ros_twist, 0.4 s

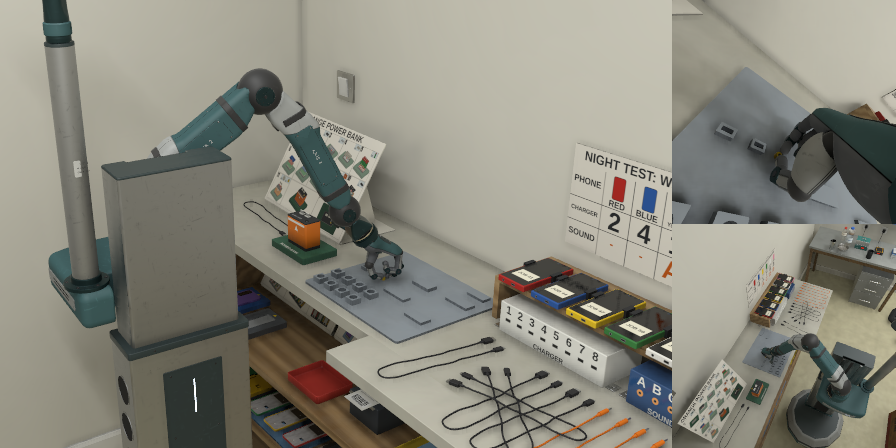R -61 -562 8, 0 0 -100, -24 -97 0, 0, tips 18 35 106, 19 55 108, 6 44 68. Base. Camera -1641 599 960, 78 -50 -38, -54 -84 0

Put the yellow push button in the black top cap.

twist: {linear: {x: 0.051, y: 0.016, z: 0.081}, angular: {x: 0.00, y: 0.00, z: 0.09}}
gripper: {position: 0.000}
thumb: {thumb_x: 0.000, thumb_y: 0.000, thumb_z: 0.000}
index: {index_x: 0.000, index_y: 0.000, index_z: 0.000}
middle: {middle_x: 0.000, middle_y: 0.000, middle_z: -0.006}
cmd_vel: {linear: {x: 0.000, y: 0.000}, angular: {z: 0.000}}
